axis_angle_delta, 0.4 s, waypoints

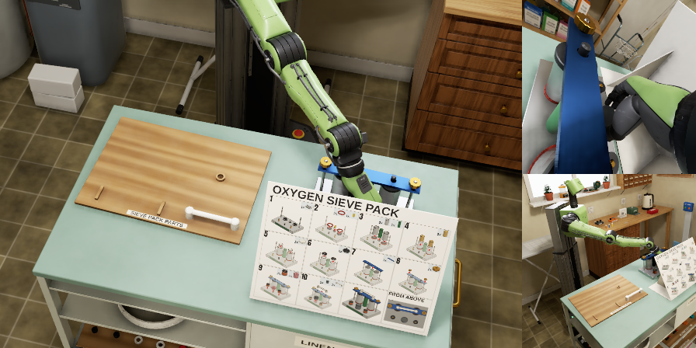R 768 -50 64, 4 -12 -99, 93 37 -1, 48, tips 15 15 124, 24 78 125, 6 78 125, -10 41 65. Base. Camera 1637 -694 1500, -58 25 -78, 34 94 4

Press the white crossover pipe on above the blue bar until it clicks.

position: -0.1 0.1 2.8; rotation: -0.24 0.94 0.24 2.2; thumb: 0.0 0.0 0.0; index: 0.0 0.0 0.0; middle: 0.1 0.1 0.0; ring: 0.0 0.0 0.0
base: 0.0 0.0 0.0
